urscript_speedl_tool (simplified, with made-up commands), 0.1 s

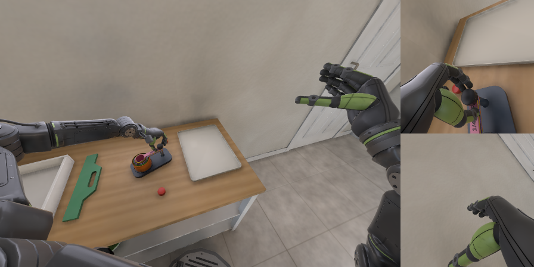R 260 121 299, -65 2 76, 70 -35 62, 96, tips 15 -12 123, 21 106 124, 4 106 125, -13 107 122, -28 104 102. L -214 527 480, 0 100 0, -57 0 -82, 38, tips 15 -20 124, 24 -73 125, 6 -74 125, -9 -39 65, -22 -39 59. Base. Camera 620, 0 67 74, 100 0 0

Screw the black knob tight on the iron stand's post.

right: speedl(in_tool([0.003, -0.003, 0.000, 0.00, 0.00, 0.00]), a=5)
right: rq_move(0)
right: set_thumb([0.000, 0.000, 0.000])
right: set_index([0.000, 0.000, 0.000])
right: set_middle([0.000, 0.000, 0.000])
right: set_ring([0.000, 0.000, 0.000])
right: set_little([0.000, 0.000, 0.000])
left: speedl(in_tool([0.002, -0.001, -0.004, -0.02, 0.00, -1.05]), a=5)
left: rq_move(152)
left: set_thumb([0.000, 0.000, 0.000])
left: set_index([0.000, 0.000, 0.000])
left: set_middle([0.000, 0.000, 0.000])
left: set_ring([-0.010, 0.001, 0.008])
left: set_little([0.000, 0.000, 0.000])
set_base([0.000, 0.000, 0.00])
